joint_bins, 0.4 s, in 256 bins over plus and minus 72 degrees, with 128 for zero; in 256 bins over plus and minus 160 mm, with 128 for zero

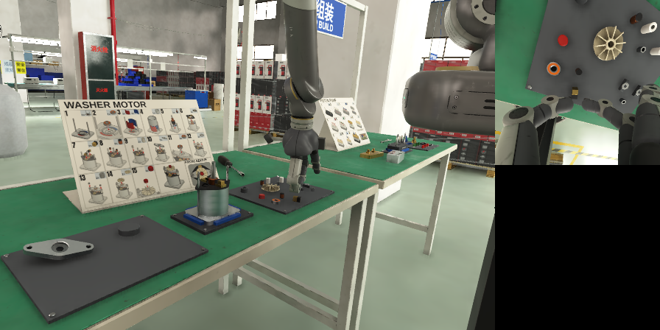R joints 2 50 -27 129 78 17 -17, 398 -211 42, 0 -11 -99, 3 -99 11, 13, tips 0 -19 158, 30 117 164, 0 17 161, -30 125 157. Torso joints 879. Base. Camera 184 688 328, 37 -90 -24, -92 -39 5

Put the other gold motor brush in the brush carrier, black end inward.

130 132 131 127 140 125 126 22 128 128 128 128 128 128 128 128 128 128 128 128 128 128 128 128
